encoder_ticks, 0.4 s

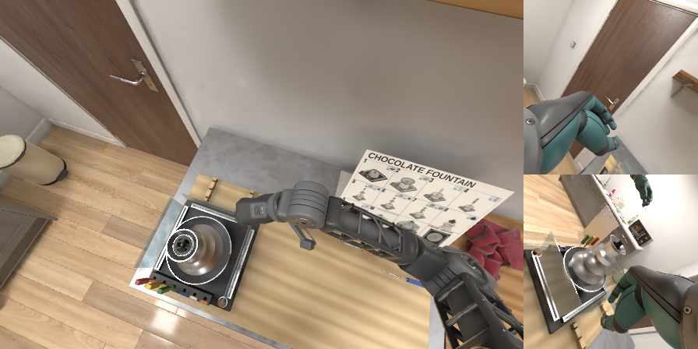R joints 28 33 -57 127 50 -68 -32, 343 28 267, 27 8 -96, -14 99 4, 14, tips 15 26 124, 15 68 125, 6 44 74, -10 40 66. L joints -50 4 87 127 124 -80 16, 158 491 467, 53 -77 -34, -82 -57 0, 14, tips 15 -32 124, 21 -61 125, 4 -61 125, -13 -61 122. Torso joints 531. Base. Head 0 68. Camera 217 0 869, 37 0 -93, 0 -100 0
2365,2421,1396,3498,2612,1278,1680,14,15,26,124,15,68,125,6,44,74,-10,40,66,1482,2095,3042,3498,3459,1137,2231,14,15,-32,124,21,-61,125,4,-61,125,-13,-61,122,531,0,0,2048,2048,2824

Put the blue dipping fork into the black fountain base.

2252,2532,1455,3476,2600,1372,1760,15,15,26,124,14,68,125,6,44,73,-10,40,65,1482,2095,3042,3498,3459,1136,2231,14,15,-32,124,21,-61,125,4,-61,125,-13,-61,122,531,0,0,2048,2048,2824
